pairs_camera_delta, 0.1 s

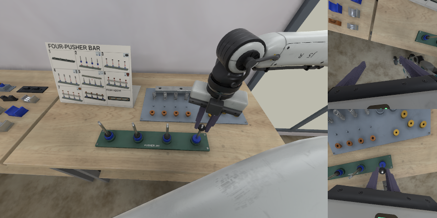R 135 61 412, 0 64 77, 93 29 -24, 25. L -526 87 217, 0 64 77, 94 -26 22, 128. Base. Head -20 50. Camera 479, 0 -64 -77

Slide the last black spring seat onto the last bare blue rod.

R: position x=+0 y=+17 z=+20 grip=-25 | L: position x=+0 y=+0 z=+0 | base forward=+0 left=+0 turn_left=+0.0 | head pan=+0.1 tilt=+0.0
